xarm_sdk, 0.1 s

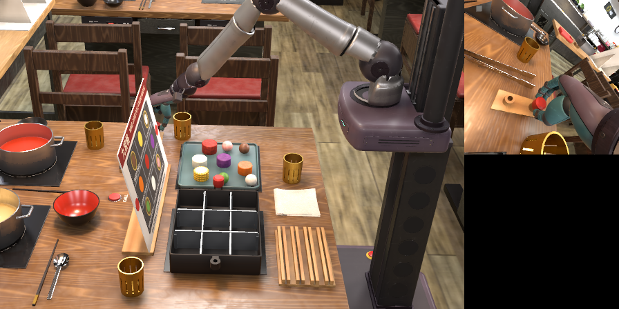R 704 -168 47, 12 -3 -99, 96 -25 12, 23, tips 15 27 124, 24 64 126, 6 65 125, -10 40 63, -21 40 56. Base. Camera 473 1589 1060, -1 -84 -54, -100 -1 3
arm.set_servo_cartesian([704.4, -168.3, 47.1, 173.1, -0.2, 75.3])
arm.set_gripper_position(200)
arm.move_thumb(14.6, 26.8, 124.4)
arm.move_index(24.4, 63.9, 125.9)
arm.move_middle(6.5, 64.9, 125.1)
arm.move_ring(-9.8, 39.8, 62.5)
arm.move_little(-21.0, 39.5, 56.0)
base.move(0.0, 0.0, 0.0)

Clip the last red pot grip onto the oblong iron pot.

arm.set_servo_cartesian([703.6, -166.7, 73.8, 173.1, -0.2, 75.3])
arm.set_gripper_position(69)
arm.move_thumb(16.0, 38.3, 121.8)
arm.move_index(23.3, 56.5, 124.0)
arm.move_middle(6.3, 60.7, 123.7)
arm.move_ring(-9.8, 39.8, 59.8)
arm.move_little(-20.3, 40.5, 54.6)
